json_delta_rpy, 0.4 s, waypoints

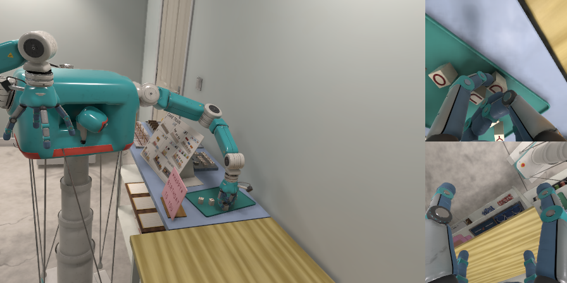R 442 -197 442, 0 0 -100, 0 100 0, 126, tips 0 -73 123, 72 0 123, 0 72 123, -72 0 123. L 383 535 30, 0 0 -100, 99 -13 0, 0, tips 0 -24 79, 15 0 124, 0 5 96, -16 0 124. Base. Camera 1288 -327 759, -73 59 -34, 58 80 15

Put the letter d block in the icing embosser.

{"right": {"position": {"x": 0.4, "y": 0.0, "z": -0.1}, "rotation": {"roll": 0.0, "pitch": -0.1, "yaw": 0.0}}, "left": {"position": {"x": -0.2, "y": 0.5, "z": 19.6}, "rotation": {"roll": 0.0, "pitch": -0.1, "yaw": 0.5}, "thumb": {"thumb_x": 0.0, "thumb_y": 0.7, "thumb_z": 5.8}, "index": {"index_x": -12.8, "index_y": 0.0, "index_z": -6.4}, "middle": {"middle_x": 0.0, "middle_y": 6.7, "middle_z": -11.0}, "ring": {"ring_x": 15.0, "ring_y": 0.0, "ring_z": -7.0}}}
